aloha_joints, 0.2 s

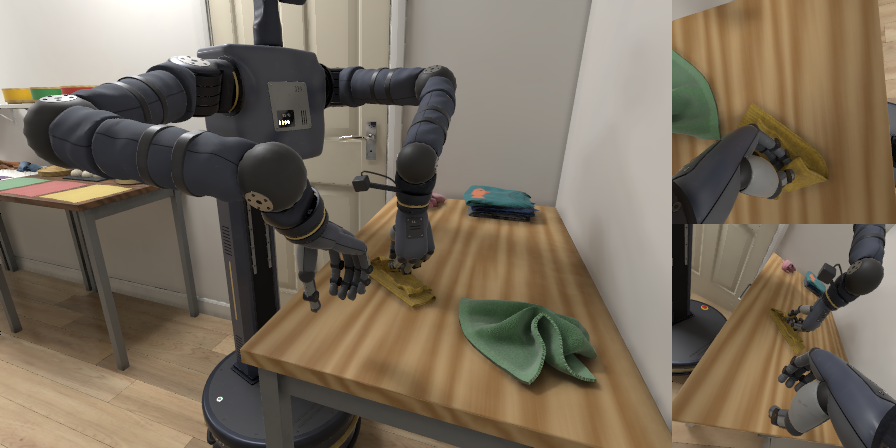R joints 68 60 -77 84 116 -74 -79, 506 -298 898, -1 0 -100, -8 100 0, 34, tips 15 22 124, 21 71 125, 4 72 125, -13 72 122, -28 74 109. L joints 90 -1 -117 73 103 -71 31, 450 -29 845, -54 44 -71, -55 45 70, 1, tips 16 -40 124, 22 -56 126, 5 -55 125, -13 -49 122, -28 -51 109. Torso joints 698. Base. Camera 839 -647 1172, -63 71 -32, 75 66 -2
[1.571, -0.011, -2.040, 1.272, 1.793, -1.237, 0.538, 0.01, 0.016, -0.040, 0.124, 0.022, -0.056, 0.126, 0.005, -0.055, 0.125, -0.013, -0.049, 0.122, -0.028, -0.051, 0.109, 1.188, 1.051, -1.340, 1.462, 2.031, -1.286, -1.382, 0.36, 0.015, 0.022, 0.124, 0.021, 0.071, 0.125, 0.004, 0.072, 0.125, -0.013, 0.072, 0.122, -0.028, 0.074, 0.109, 0.698, 0.000, 0.000, 0.000]

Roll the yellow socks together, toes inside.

[1.563, -0.013, -2.040, 1.257, 1.785, -1.218, 0.563, 0.00, 0.019, -0.071, 0.108, 0.020, -0.038, 0.118, 0.005, -0.046, 0.120, -0.013, -0.049, 0.122, -0.028, -0.052, 0.109, 1.187, 1.051, -1.340, 1.462, 2.032, -1.285, -1.382, 0.36, 0.015, 0.022, 0.124, 0.021, 0.071, 0.125, 0.004, 0.072, 0.125, -0.013, 0.072, 0.122, -0.028, 0.074, 0.109, 0.698, 0.000, 0.000, 0.000]
